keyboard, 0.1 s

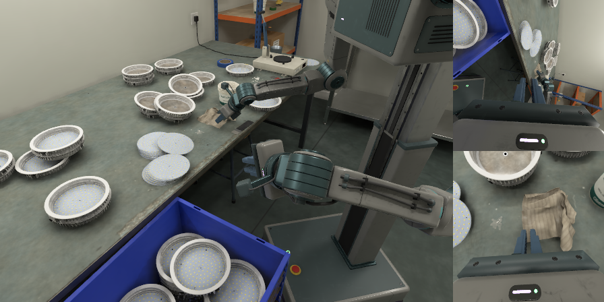R -36 623 1086, -53 77 37, 57 0 82, 7. L 50 409 503, -39 51 77, -20 -86 47, 12. Camera 1412, 0 59 81, 100 1 0

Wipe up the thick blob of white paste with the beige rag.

R> f5 s1 x3
